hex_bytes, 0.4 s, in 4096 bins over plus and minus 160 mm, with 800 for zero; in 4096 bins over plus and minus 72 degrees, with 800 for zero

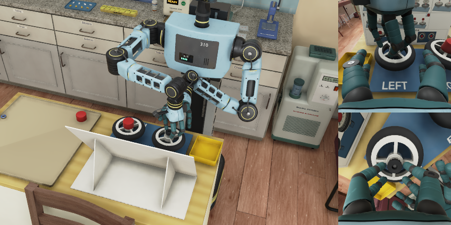R 57 1009 1082, 0 100 0, -39 0 92, 35, tips 19 -26 131, 19 25 131, -19 25 131, -19 -25 131. L 65 1005 1144, -30 37 -88, -95 0 32, 112, tips 19 66 131, 19 -66 131, -19 -66 131, -19 66 131. Base. Camera 1112, 3 64 76, 100 -4 0

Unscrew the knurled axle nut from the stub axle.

84A7548007FC802D41B0D800800800800800800800800800800800800800800800800800800000800800800800800800800800800800800800800800800
